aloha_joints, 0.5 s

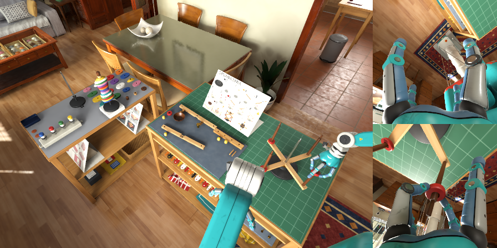R joints 30 121 -77 112 -38 44 -15, 232 -540 211, 10 36 -93, -96 27 0, 32, tips 0 -23 123, 85 0 118, 0 23 123, -84 0 118. L joints 111 24 -65 74 -71 104 -13, 418 -13 493, 0 0 -100, -1 -100 0, 126, tips 0 73 123, 73 0 123, 0 -73 123, -73 0 123. Torso joints 557. Base. Camera 365 225 1133, 45 -48 -76, -75 -66 -2
[1.941, 0.426, -1.136, 1.284, -1.238, 1.819, -0.234, 1.00, 0.000, 0.073, 0.123, 0.073, 0.000, 0.123, 0.000, -0.073, 0.123, -0.073, 0.000, 0.123, 0.526, 2.115, -1.336, 1.948, -0.659, 0.763, -0.267, 0.25, 0.000, -0.023, 0.123, 0.085, 0.000, 0.118, 0.000, 0.023, 0.123, -0.084, 0.000, 0.118, 0.557, 0.000, 0.000, 0.000]

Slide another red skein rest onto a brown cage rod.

[1.940, 0.429, -1.136, 1.287, -1.238, 1.819, -0.234, 1.00, 0.000, 0.073, 0.123, 0.073, 0.000, 0.123, 0.000, -0.073, 0.123, -0.073, 0.000, 0.123, 0.567, 1.935, -1.556, 1.593, -0.097, 1.131, -0.818, 0.13, 0.000, -0.016, 0.120, 0.086, 0.000, 0.117, 0.000, 0.011, 0.119, -0.084, 0.000, 0.118, 0.557, 0.000, 0.000, 0.000]
